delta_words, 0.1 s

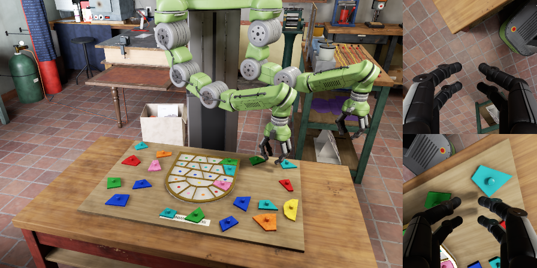R 271 655 981, -2 100 1, 79 2 -61, 26, tips 18 -21 147, 18 21 147, -18 21 147, -18 -21 146. L 592 610 1081, 0 100 0, -72 0 70, 26, tips 18 21 147, 18 -21 147, -18 -21 147, -18 21 147. Base. Camera 716, -1 49 87, 100 1 0

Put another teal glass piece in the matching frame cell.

R right 41 down 7 near 3 ccw 5 tipright 1 open 1t500500500i500501500m500500500r500500500 L right 0 open 1t500500501i500500500m500500500r500501500 B500500500
